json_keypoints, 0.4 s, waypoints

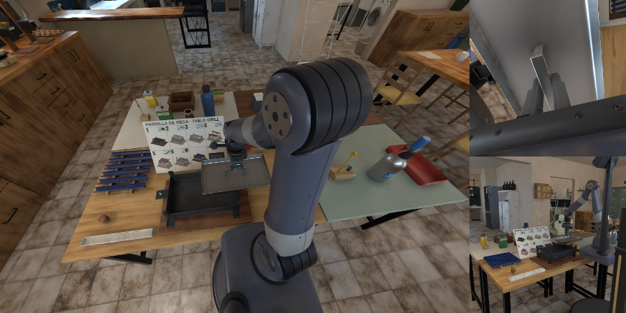R 398 87 213, 0 0 -100, 100 1 0, 16. Base. Head -8 52. Camera 15 144 793, 61 -9 -79, -14 -99 0
{"arm": {"points": [398.1, 87.2, 333.1, 380.4, 87.0, 213.1, 416.1, 87.2, 213.1]}, "base": [0.0, 0.0, 0.000], "head": [-0.139, 0.908]}

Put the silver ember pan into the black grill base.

{"arm": {"points": [368.5, 238.0, 326.4, 358.6, 238.3, 206.4, 378.9, 238.3, 206.5]}, "head": [-0.139, 0.910]}
